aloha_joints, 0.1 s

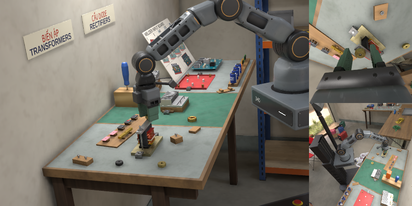R joints 1 49 73 0 57 -17, 627 -11 104, 1 -1 -100, -28 96 -1, 48. Torso joints 501. Base. Camera 948 1360 644, -23 -91 -33, -95 28 -10
[0.017, 0.864, 1.273, -0.008, 0.994, -0.296, 0.52, 0.501, 0.000, 0.000, 0.000]

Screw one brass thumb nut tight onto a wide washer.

[0.019, 0.862, 1.274, -0.004, 0.993, -0.796, 0.52, 0.501, 0.000, 0.000, 0.000]
